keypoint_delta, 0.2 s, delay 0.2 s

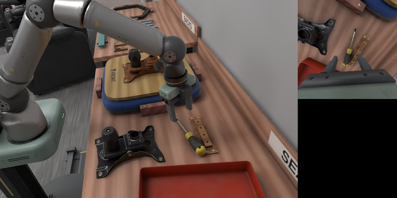R 49 500 611, 8 100 2, 77 -8 63, 63. Base. Camera 624, -7 58 81, 99 11 0

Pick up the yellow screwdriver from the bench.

R529542445493501525520496477 B500500500
